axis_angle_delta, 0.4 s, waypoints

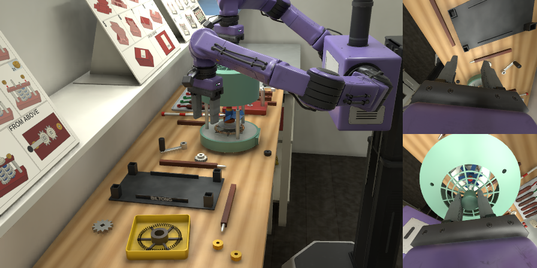R 480 -4 316, 0 0 -100, 79 -62 0, 35. L 545 308 232, 0 0 -100, 79 -61 0, 55. Base. Camera 467 1473 704, 7 -91 -41, -100 -6 -3

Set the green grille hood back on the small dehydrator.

right position: 0.0 0.0 -8.2; rotation: 0.29 0.67 0.69 0.1; gripper: 2.5
left position: 0.0 0.0 0.0
base: 0.0 0.0 0.0
